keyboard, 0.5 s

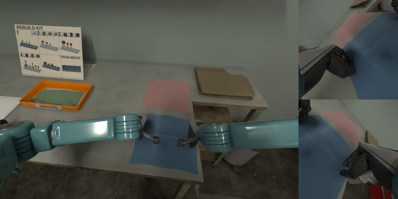R 173 525 301, -1 100 0, 13 0 99, 20, tips 15 20 125, 21 51 126, 4 59 125. L -34 525 329, 0 100 0, -13 0 -99, 21, tips 15 -27 124, 21 -73 125, 4 -53 125. Base. Head 7 45. Camera 540, 0 70 71, 100 0 0

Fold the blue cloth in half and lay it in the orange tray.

R> x20 thumb 1 17 -3 index -1 -6 -3 middle 0 -6 -1 L> x15 thumb 1 -9 -2 index 0 6 -1 middle 0 1 -2
